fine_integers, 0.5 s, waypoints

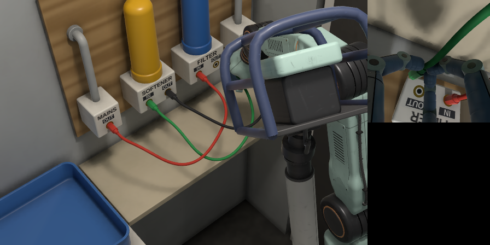R 483 -94 180, 43 -6 -90, 14 99 0, 4, tips 0 -15 133, 3 4 132, -7 6 132. Camera -422 738 1276, 57 -40 -72, -62 -78 -6
48295,-9405,18032,1908,26847,-367,376,0,-1539,13328,265,380,13242,-716,642,13245

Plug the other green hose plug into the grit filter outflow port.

48784,-7497,18832,138,26938,56,215,0,63,12235,-1335,-823,11541,984,-562,11643
